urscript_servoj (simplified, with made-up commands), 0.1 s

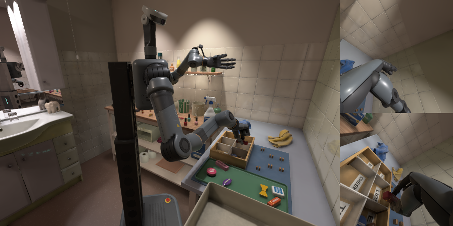R joints 5 39 -37 115 -1 -49 20, 554 -154 120, 37 -16 -92, 81 54 23, 6, tips 17 30 123, 25 59 125, 6 45 63, -14 43 56. L joints 39 62 -10 137 -147 64 -21, 532 66 568, 59 -79 14, -79 -54 30, 96, tips 17 13 122, 29 -106 123, 6 -107 125, -18 -107 121. Torso joints 763. Base. Camera 32 -875 552, 13 94 -32, 99 -14 -1
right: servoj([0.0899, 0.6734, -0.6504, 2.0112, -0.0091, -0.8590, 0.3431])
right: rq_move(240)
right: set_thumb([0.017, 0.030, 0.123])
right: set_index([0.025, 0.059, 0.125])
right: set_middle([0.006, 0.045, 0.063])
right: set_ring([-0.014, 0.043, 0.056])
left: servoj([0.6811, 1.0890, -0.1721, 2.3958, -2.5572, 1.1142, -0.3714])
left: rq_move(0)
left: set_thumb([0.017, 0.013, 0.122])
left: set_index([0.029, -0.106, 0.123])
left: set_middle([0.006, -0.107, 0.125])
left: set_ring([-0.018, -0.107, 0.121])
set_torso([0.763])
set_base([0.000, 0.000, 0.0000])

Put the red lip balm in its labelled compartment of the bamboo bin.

right: servoj([0.2063, 0.7178, -0.7136, 1.9618, 0.1700, -0.7749, 0.2291])
right: rq_move(255)
right: set_thumb([0.020, 0.045, 0.119])
right: set_index([0.024, 0.044, 0.119])
right: set_ring([-0.013, 0.043, 0.056])
left: servoj([0.6801, 1.0898, -0.1711, 2.3951, -2.5559, 1.1124, -0.3721])
set_base([0.000, 0.000, -0.0002])
